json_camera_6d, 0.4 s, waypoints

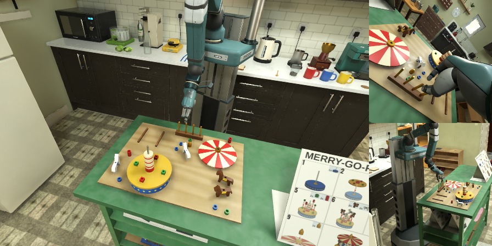R 11 -20 904, -12 83 55, -28 50 -82, 8, tips 15 30 125, 16 63 125, 6 44 74. Base. Camera 1543, 5 -80 -60
{"arm": {"position": [0.011, -0.020, 0.904], "rotation": [0.953, 0.252, -0.170, -0.279, 0.502, -0.819], "gripper": 0.008, "thumb": [0.015, 0.030, 0.125], "index": [0.016, 0.063, 0.125], "middle": [0.006, 0.044, 0.074]}, "base": [0.000, 0.000, 0.000]}

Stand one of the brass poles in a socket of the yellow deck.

{"arm": {"position": [0.009, 0.005, 0.921], "rotation": [0.953, 0.252, -0.170, -0.279, 0.502, -0.819], "gripper": 0.008, "thumb": [0.016, 0.030, 0.124], "index": [0.016, 0.063, 0.125], "middle": [0.006, 0.044, 0.074]}, "base": [0.000, 0.000, 0.000]}
